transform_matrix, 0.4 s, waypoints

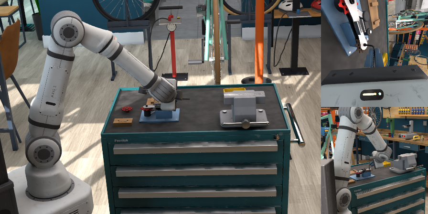R 579 -74 89, 70 52 -50, 41 29 87, 3. Base. Camera -640 -1465 856, 58 71 -40, 75 -66 -6
matrix: -0.593 0.405 0.695 0.579 0.805 0.292 0.517 -0.074 0.006 0.866 -0.500 0.089; gripper: 0.003
base: 0.000 0.000 0.000

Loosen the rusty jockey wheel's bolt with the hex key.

matrix: -0.805 0.295 0.515 0.584 0.593 0.394 0.702 -0.072 0.004 0.871 -0.492 0.089; gripper: 0.000
